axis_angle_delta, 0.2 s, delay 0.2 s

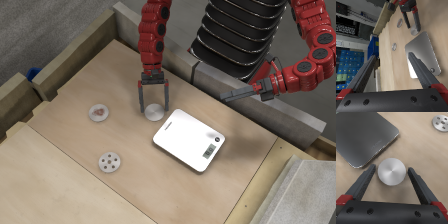R 589 -4 30, 50 42 -76, 64 -77 0, 80. L 520 229 241, 59 -70 -41, -55 3 -84, 80. Camera 1068 387 1106, -40 -28 -87, -59 81 1

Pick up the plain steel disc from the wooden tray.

right position: 0.3 0.3 -1.0; rotation: -0.79 -0.23 -0.57 0.5
left position: 0.0 0.0 0.0
